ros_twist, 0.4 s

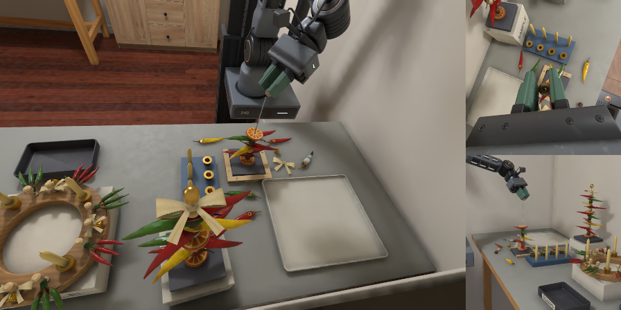R 452 -90 1116, 37 -61 -71, -86 -51 -1, 19. Base. Camera 854 -262 1392, -59 18 -78, 13 98 13

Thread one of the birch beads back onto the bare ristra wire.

twist: {linear: {x: -0.012, y: -0.006, z: -0.026}, angular: {x: 0.00, y: 0.00, z: 0.00}}
gripper: {position: 0.016}
cmd_vel: {linear: {x: 0.000, y: 0.000}, angular: {z: 0.000}}
